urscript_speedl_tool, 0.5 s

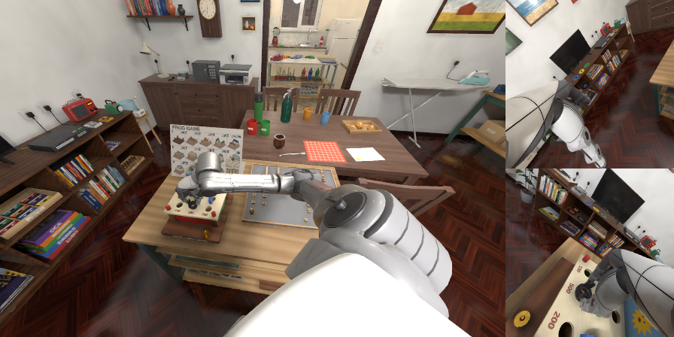R -253 576 428, 1 100 0, -98 0 18, 16, tips 15 27 134, 17 72 135, 7 47 70, -11 39 67. L -511 226 -141, 0 100 0, 84 -1 -55, 104, tips 9 10 133, 25 -112 135, 6 -113 135, -11 -113 131. Base. Head -42 42. Camera 718, 0 67 74, 100 0 0

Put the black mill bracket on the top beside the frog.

speedl(in_tool([0.000, 0.000, 0.004, 0.00, 0.00, 0.00]), a=5) # right
rq_move(251) # right
set_thumb([0.000, 0.000, 0.000]) # right
set_index([0.000, 0.000, 0.000]) # right
set_middle([0.000, 0.000, 0.000]) # right
set_ring([0.000, 0.000, 0.000]) # right
speedl(in_tool([0.000, 0.000, 0.000, 0.00, 0.00, 0.00]), a=5) # left
rq_move(0) # left
set_thumb([0.000, 0.000, 0.000]) # left
set_index([0.000, 0.000, 0.000]) # left
set_middle([0.000, 0.000, 0.000]) # left
set_ring([0.000, 0.000, 0.000]) # left
set_base([0.000, 0.000, 0.000])
set_head([0.00, 0.00])
